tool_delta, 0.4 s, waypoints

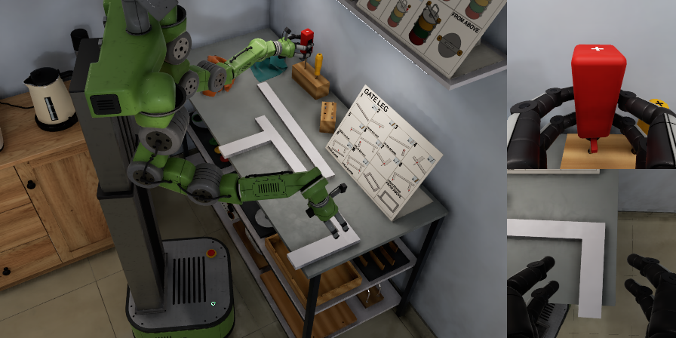R 231 1305 998, 32 93 19, 50 1 -86, 90, tips 18 -53 146, 18 53 147, -18 52 147, -18 -53 147. L 218 1269 1918, 83 24 50, 51 1 -86, 34, tips 19 27 145, 18 -23 143, -18 -22 142, -18 28 145. Base. Camera 1463, -1 73 68, 100 1 0

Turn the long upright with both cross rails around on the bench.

R500500500500500500499t500500500i500500500m500500500r500500500 L469500507499499501485t500453473i498556453m499555452r498438455 B501500499
